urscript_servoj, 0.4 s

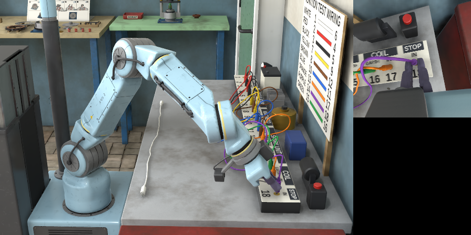R joints 29 28 -20 83 36 57 -88, 583 -364 57, 66 -1 -75, -1 -100 1, 10. Torso joints 276. Base. Camera 412 -1302 597, -5 92 -38, 100 4 -1
servoj([0.5144, 0.4955, -0.3426, 1.4555, 0.6329, 0.9884, -1.5286])
rq_move(218)
set_torso([0.276])
set_base([0.000, 0.000, 0.0000])

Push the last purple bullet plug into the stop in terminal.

servoj([0.5196, 0.5058, -0.3323, 1.4794, 0.6529, 0.9659, -1.5447])
rq_move(255)
set_base([0.000, 0.000, 0.0001])
